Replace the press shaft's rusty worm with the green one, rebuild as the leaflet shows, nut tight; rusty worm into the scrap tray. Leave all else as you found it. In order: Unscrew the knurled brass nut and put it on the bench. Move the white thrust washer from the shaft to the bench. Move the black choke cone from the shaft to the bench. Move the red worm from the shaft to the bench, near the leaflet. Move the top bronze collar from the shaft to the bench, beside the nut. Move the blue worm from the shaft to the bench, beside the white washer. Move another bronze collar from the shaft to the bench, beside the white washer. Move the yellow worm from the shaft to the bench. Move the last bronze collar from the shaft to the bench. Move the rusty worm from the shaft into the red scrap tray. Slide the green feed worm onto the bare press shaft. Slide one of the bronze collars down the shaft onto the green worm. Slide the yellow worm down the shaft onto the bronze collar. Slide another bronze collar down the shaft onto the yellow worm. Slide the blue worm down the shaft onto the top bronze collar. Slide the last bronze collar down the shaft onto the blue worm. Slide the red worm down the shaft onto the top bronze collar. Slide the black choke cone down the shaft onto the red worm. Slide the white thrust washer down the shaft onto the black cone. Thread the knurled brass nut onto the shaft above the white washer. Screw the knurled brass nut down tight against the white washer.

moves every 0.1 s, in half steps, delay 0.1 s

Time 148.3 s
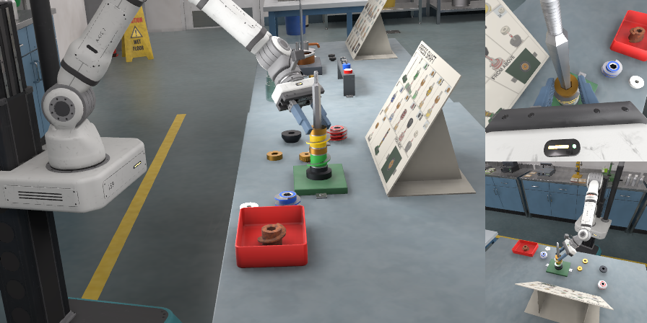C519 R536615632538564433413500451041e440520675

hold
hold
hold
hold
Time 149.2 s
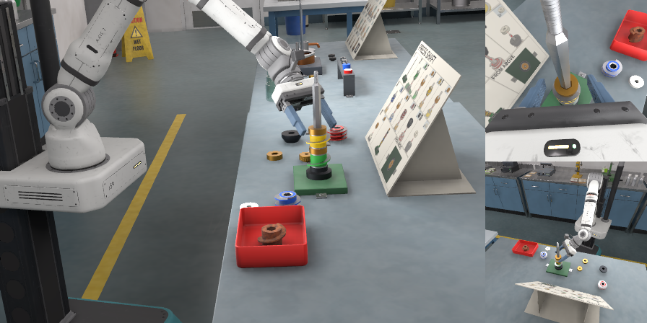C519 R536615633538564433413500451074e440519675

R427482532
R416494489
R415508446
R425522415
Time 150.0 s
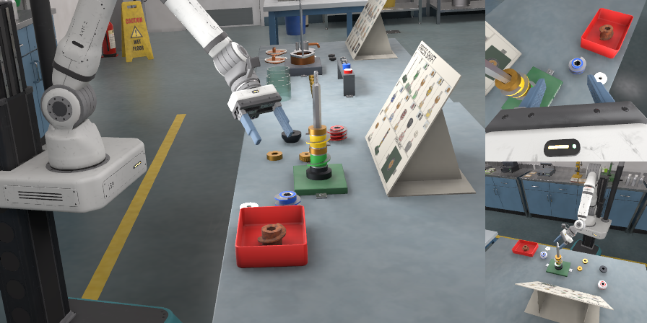C519 R511616622538565434413500451074e424511670

R529548396
R532556418
R525564446
R515552472
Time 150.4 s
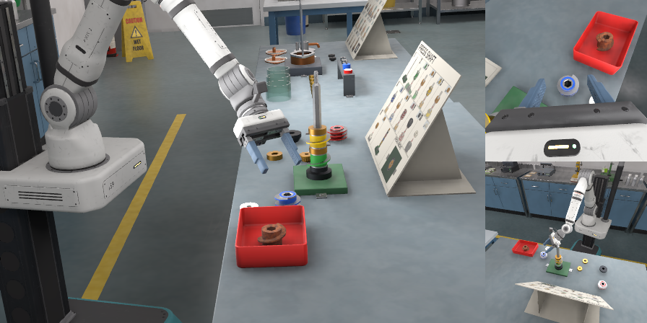C519 R514627599537565434413500451074e434518659

R506526489
hold
R500498502
hold
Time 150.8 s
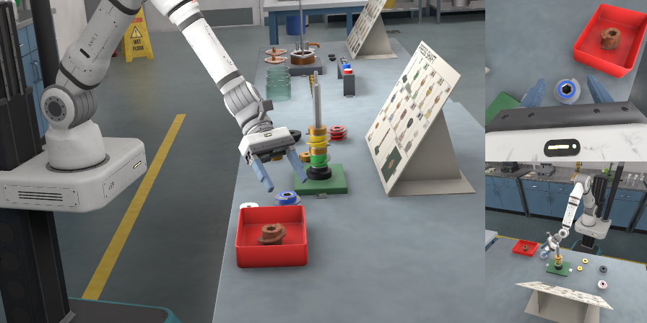C519 R516634595537564433413500451074e439523655

hold
R500520500
R500544500
R502558500
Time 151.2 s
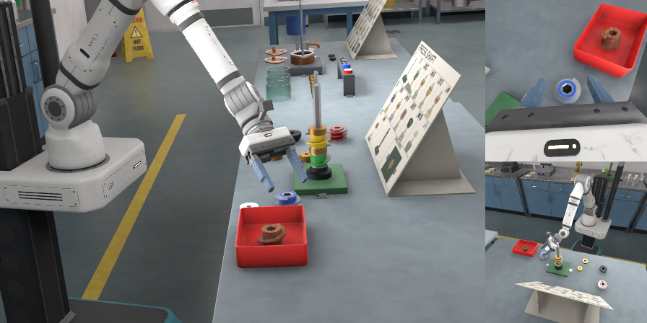C519 R516635595537564433413500451074e440523655

R502552502
R500532502500500500500
hold
hold
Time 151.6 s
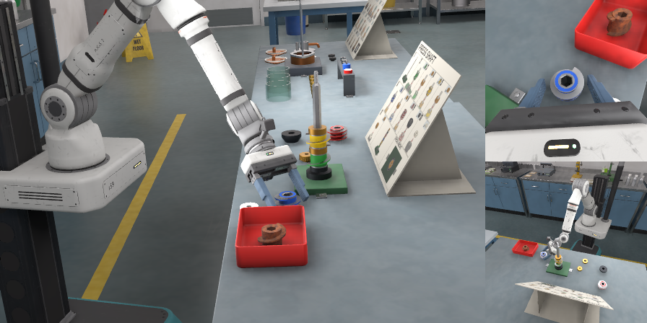C519 R516645595537564433413500451074e446529653

hold
R500500500500500500469
hold
hold
hold
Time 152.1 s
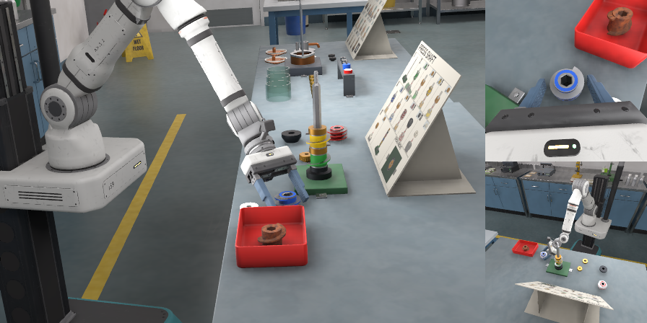C519 R516645595537564433413500451069e446529653

hold
hold
R500494500
R500470500
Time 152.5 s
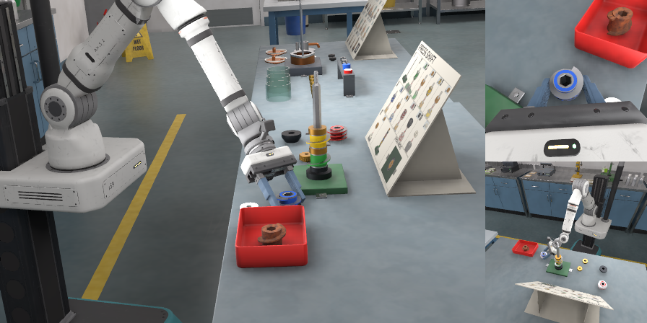C519 R516645595537564433413500451055e446529653

R500436500
R498402500
R498386500
R500378500
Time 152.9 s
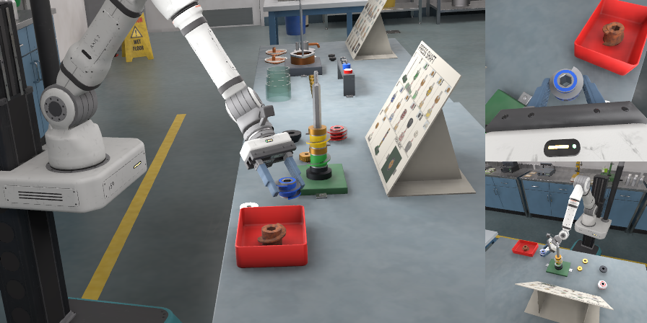C519 R516634595537565433413500451055e440523655

R500378500
R502378502
R503378504
R506380511
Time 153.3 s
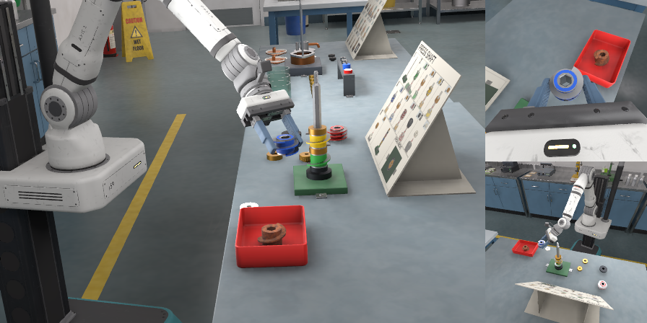C519 R516610595537565433412500452055e426513661

R512382520
R522388536
R529398553
R539418570
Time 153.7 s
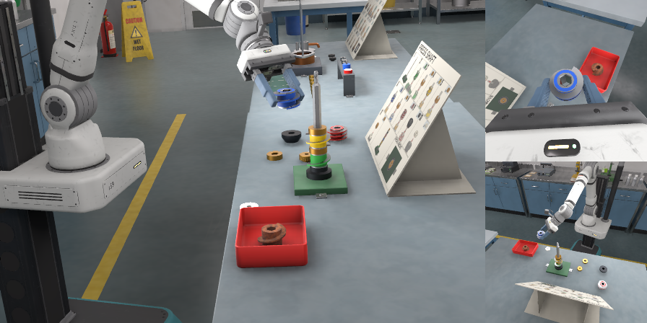C519 R519586600537565434413500452055e417508666

R548438584
R554464595
R557482598
R551496589
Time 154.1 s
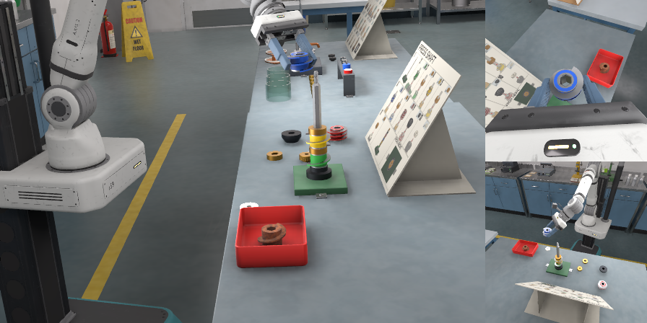C519 R528573616537565434412500452055e418508672

R542504575
R523504544
hold
hold
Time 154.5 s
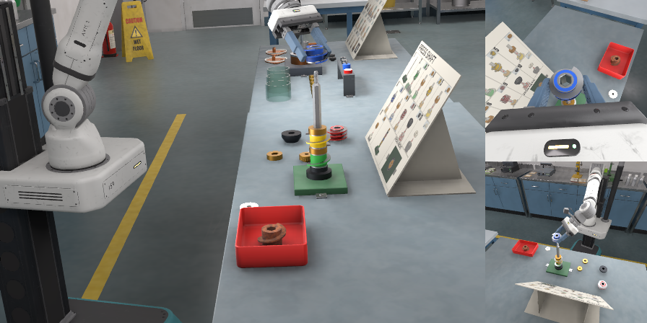C519 R536573632537565433413500452055e424510676

R500496498
hold
R500502500
R498516500498498498500
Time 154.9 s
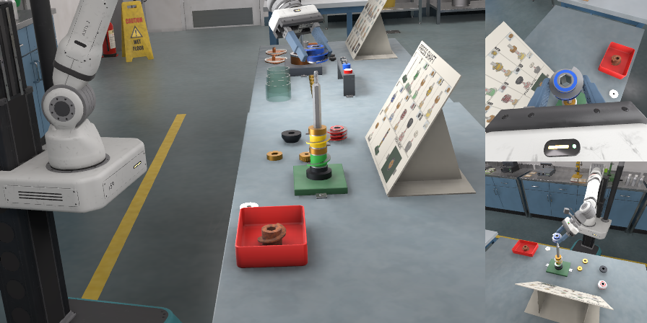C519 R537573632537565434413500451055e424510676

R498532500
R498546500500498500500
R498552500
R498560500
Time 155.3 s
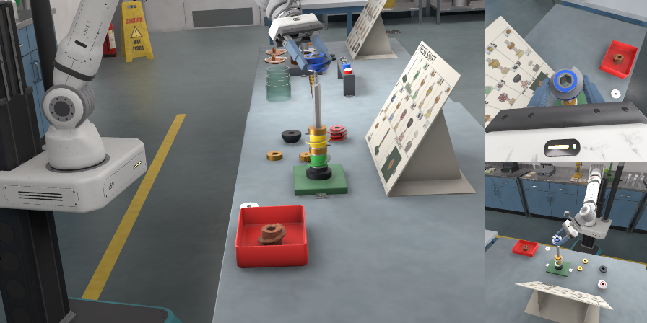C519 R536579632538564434413500451055e425511676

R498566502
R500582502
R500598498
R498590500
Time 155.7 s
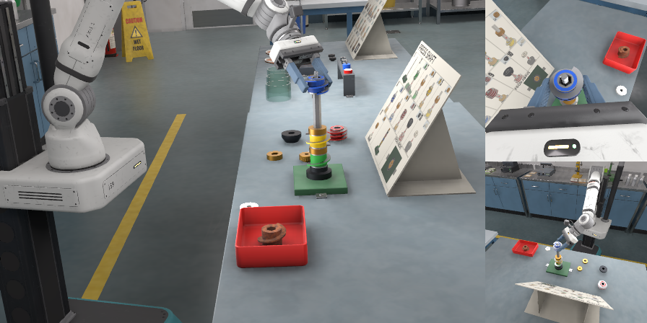C519 R536593632538564434413500450055e430513675

R498572500
R498550500
R500536500
R500518500
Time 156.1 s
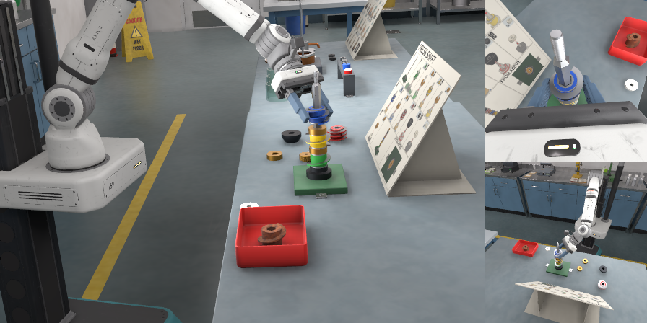C519 R536609632538564434413500450055e437518675

R498504500
hold
hold
R500498500
hold
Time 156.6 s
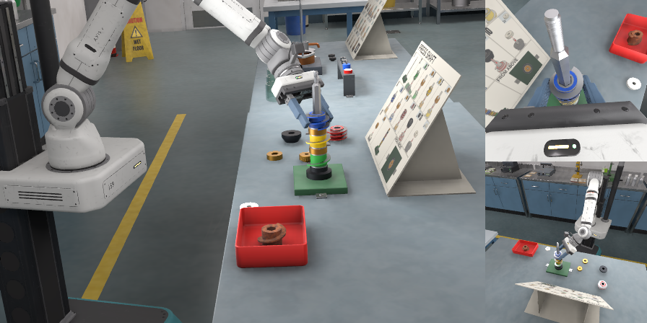C519 R536611632538564434413500450055e438518675

hold
hold
R500500500500500500515
hold
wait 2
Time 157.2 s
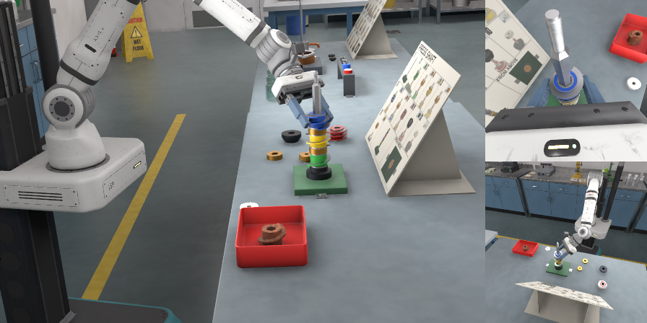C519 R536611632538564434413500451060e438518675

hold
hold
R494496509
R481486535
R464480563
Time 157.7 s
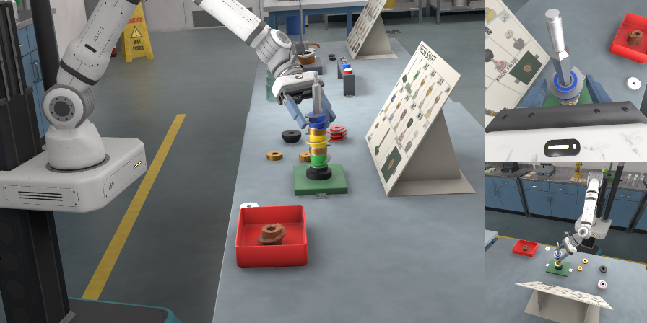C519 R536611632538565434413500451070e438518675

R452484585
R450502594
R452526594
R454548593
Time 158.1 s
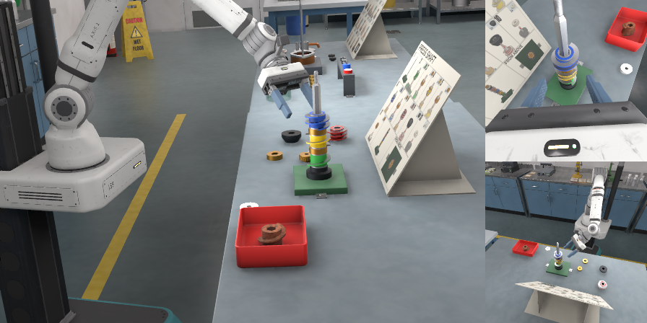C519 R527609648538564434413500450070e431514681

R456558591
R458560591500502502500
R458560591
R461562580
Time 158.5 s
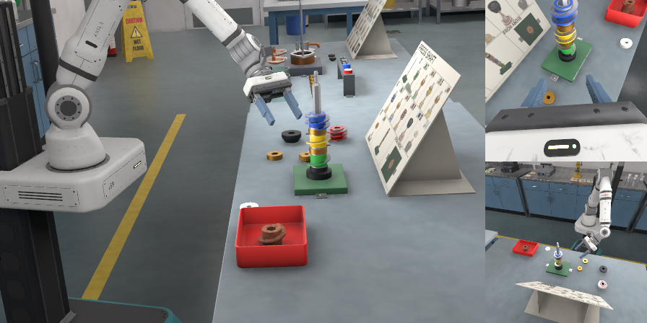C519 R518619667538564433413500451070e432515690

R473568557502502500500
R486562530
R494536511
hold
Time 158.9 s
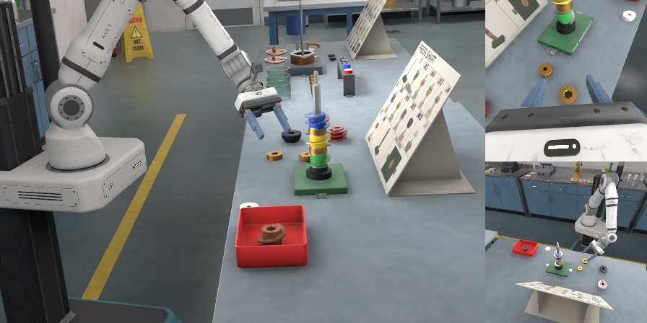C519 R512631679537564433412500452070e437520698

hold
hold
R500522500500500500490
R500544500
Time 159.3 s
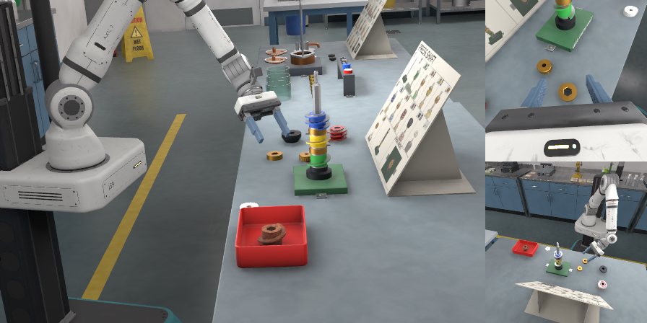C519 R512634680537565433412500452070e438520699

R500558500
R500552500
R498532500
hold
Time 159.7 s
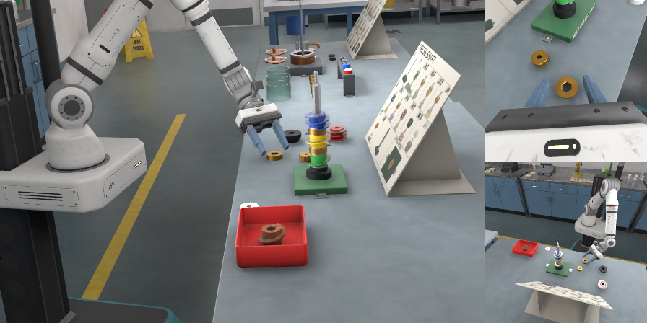C519 R512644680537564433412500452060e444526701

R500500500
R500500500
hold
hold
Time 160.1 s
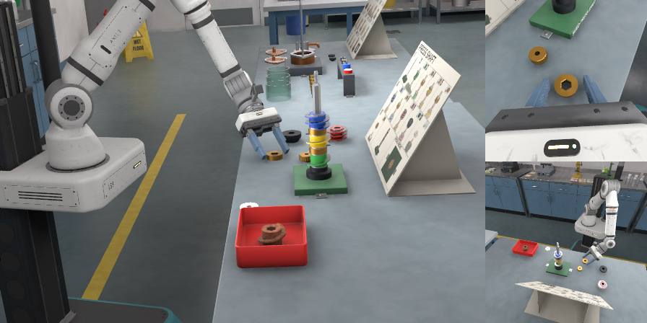C519 R512645680537564433412500452060e445527701

hold
R500500500500500500469
hold
hold
hold
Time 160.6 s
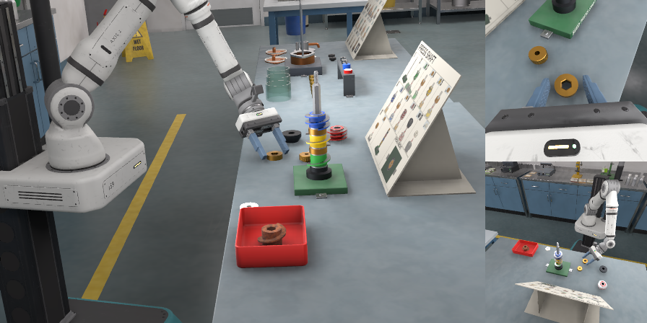C519 R512645680537564433412500452058e445527702

hold
hold
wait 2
R500484500
R500456500
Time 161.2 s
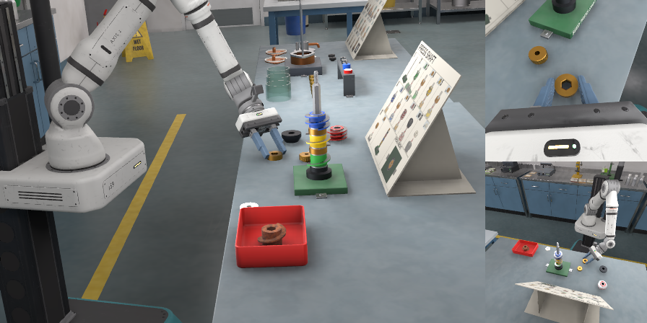C519 R512645680537564433412500452041e445527702

R500424500
R498400500
R500388500
R500384500
